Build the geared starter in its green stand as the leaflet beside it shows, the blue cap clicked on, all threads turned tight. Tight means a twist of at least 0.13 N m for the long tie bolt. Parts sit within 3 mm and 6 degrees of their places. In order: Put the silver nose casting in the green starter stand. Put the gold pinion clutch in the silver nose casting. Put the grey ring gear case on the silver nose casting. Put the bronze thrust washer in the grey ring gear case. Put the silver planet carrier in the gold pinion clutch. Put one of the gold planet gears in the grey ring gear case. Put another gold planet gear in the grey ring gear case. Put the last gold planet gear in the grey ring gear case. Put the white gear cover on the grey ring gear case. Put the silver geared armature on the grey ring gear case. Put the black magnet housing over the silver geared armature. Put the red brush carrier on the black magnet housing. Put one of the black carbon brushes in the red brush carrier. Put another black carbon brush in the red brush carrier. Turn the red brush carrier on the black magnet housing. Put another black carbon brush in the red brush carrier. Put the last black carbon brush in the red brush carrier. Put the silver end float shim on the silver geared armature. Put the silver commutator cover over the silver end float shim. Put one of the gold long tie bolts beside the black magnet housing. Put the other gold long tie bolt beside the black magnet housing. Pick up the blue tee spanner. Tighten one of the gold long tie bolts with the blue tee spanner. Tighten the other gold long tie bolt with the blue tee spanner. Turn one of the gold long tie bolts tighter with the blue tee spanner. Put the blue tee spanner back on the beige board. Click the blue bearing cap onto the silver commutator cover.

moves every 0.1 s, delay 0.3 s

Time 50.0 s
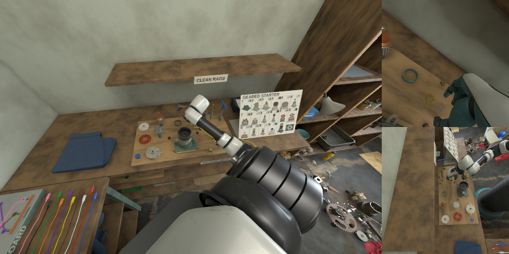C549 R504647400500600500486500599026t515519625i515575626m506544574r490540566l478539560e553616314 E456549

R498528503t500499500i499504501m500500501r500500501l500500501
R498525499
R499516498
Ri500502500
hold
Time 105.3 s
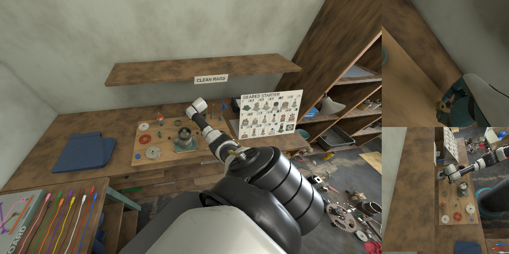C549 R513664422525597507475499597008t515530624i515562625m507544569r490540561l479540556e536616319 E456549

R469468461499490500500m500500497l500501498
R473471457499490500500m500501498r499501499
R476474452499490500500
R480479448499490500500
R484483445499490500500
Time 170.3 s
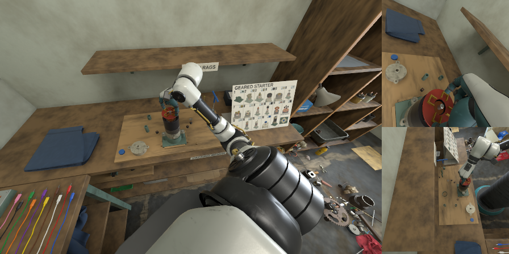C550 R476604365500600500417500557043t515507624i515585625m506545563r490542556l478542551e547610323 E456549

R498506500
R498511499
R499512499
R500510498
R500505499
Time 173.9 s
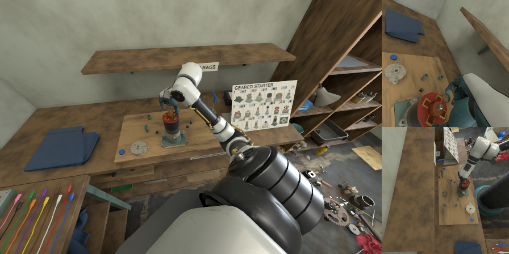C550 R476604366500600501417499555043t515506624i515586626m506543574r490540565l478539559e547610323 E456549

R526512528510464499500t500509500i500489500
R526515529511464500500t500509500i500494500
R526518528510465501500t500503499i500494499
R526525528510466501500t500500499i500498500
R526531528510466502500t500505499i500494499
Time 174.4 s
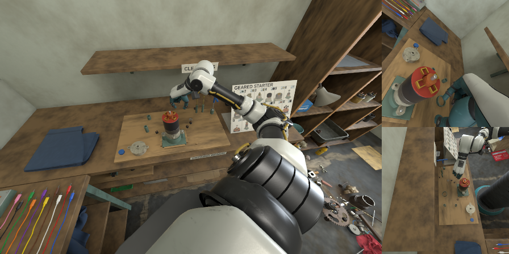C550 R488609378499599515400499505018t515522625i515567626m506543574r490540566l479539560e573585328 E456549

R524537525509469502500t502519495i503483494m500500498r500501498l500500498
R519537519507475502500t500502501i500501500m500500501r500501500l501500500
R512537512505483501500t500500501i500502500m500500501l501500500
R506534505503491500500t499493503i498511503r500500501l500500501
R502532500502496500500
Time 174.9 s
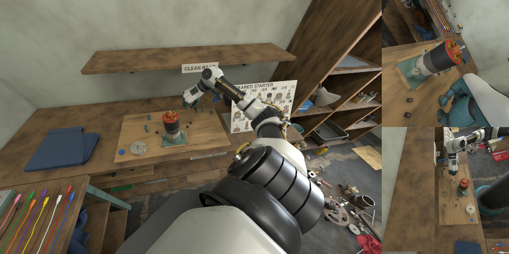C550 R500625393484595527413499451000t516535622i517554622m506543573r490540565l479539559e572585328 E456549

R501530499i499504501
R500530499
R500529499
R499523499
R500511498
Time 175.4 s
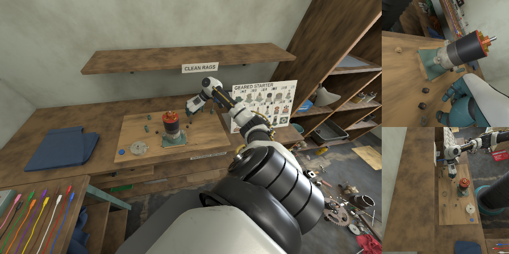C550 R502644395479594528419500441010t515528625i515564625m506543574r490541566l479539560e563597327 E456549

hold
R500498499
R500498499
R500500499
R501507499500499499500
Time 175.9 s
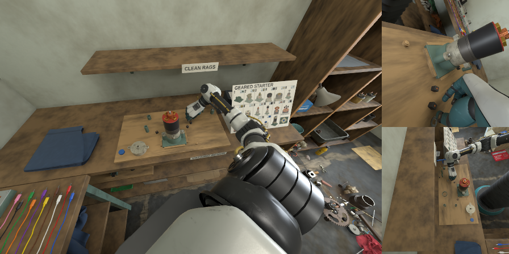C550 R503650395479594528419500441010t515528625i515564625m506543574r490541566l479539560e561600326 E456549

R500516499
R500517499500499500500
R500513499
R500506499
hold
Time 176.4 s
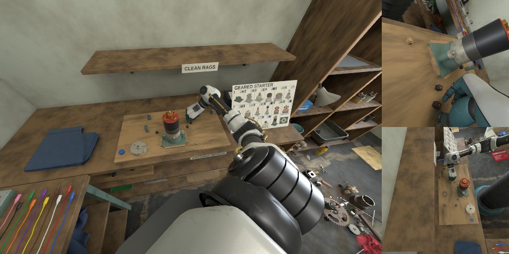C550 R503656395480594527420500440010t515528625i515564625m506543574r490541566l479539560e558602325 E456549

hold
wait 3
R501497499
hold
hold
hold
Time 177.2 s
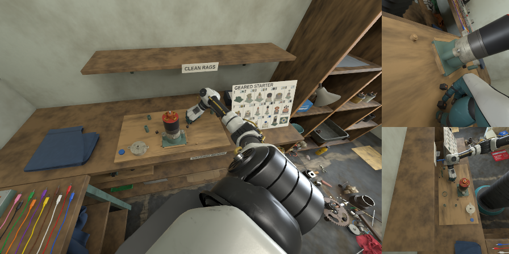C550 R503658395480594528420500440010t515528625i515564625m506543574r490541566l479539560e557603325 E456549

Rt500507499i500496500
hold
Rt500506500i500495500
Rt500504500i501495500
Rt500504500i501495500
Rt500502499i500497499
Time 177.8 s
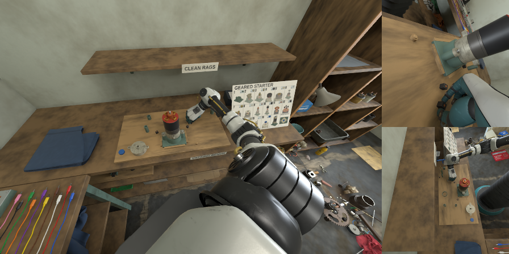C550 R503657396480594528420500440003t515534624i515561625m506543574r490541566l479539560e557603325 E456549

Rt501507497i501493497m500500497r500500498l500500498
Rr500500497l501500497
R500497499t501508498i501493498m500500497
R500489498m500500497r500500497l501501497
R500482498m500500497r500500497
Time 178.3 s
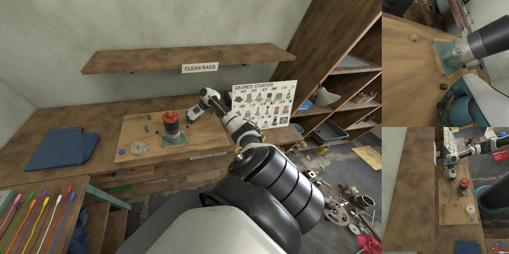C550 R503657396480594528420500440000t515536624i516558625m506543573r490541565l479539559e557603325 E456549

R500485498m500500497l500500498
R500493499m500500497r500500497l500500498
hold
Rm500500497r499501498l500501498
hold
